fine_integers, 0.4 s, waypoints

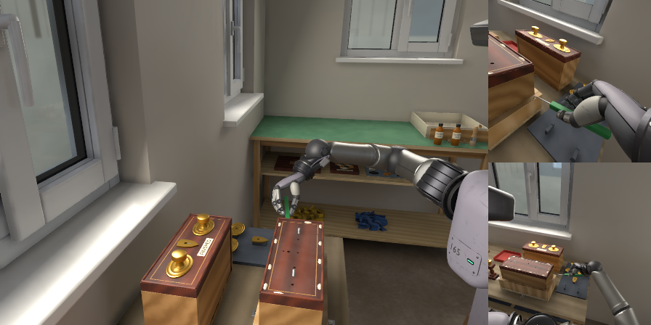R 424 -292 139, 8 54 -84, 99 -13 1, 7, tips 13 28 104, 18 48 106, 3 47 105, -11 42 103. Base. Camera 676 578 603, -14 -93 -34, -99 15 0
42396,-29248,13910,-20247,-17897,-6186,722,1345,2752,10448,1759,4793,10577,278,4675,10539,-1058,4185,10258,0,0,0

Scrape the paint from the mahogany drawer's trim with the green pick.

43575,-25390,22887,-17770,-21195,-4314,0,1374,4024,9990,1705,4060,10325,322,4299,10357,-1022,4011,10150,0,-14,-2
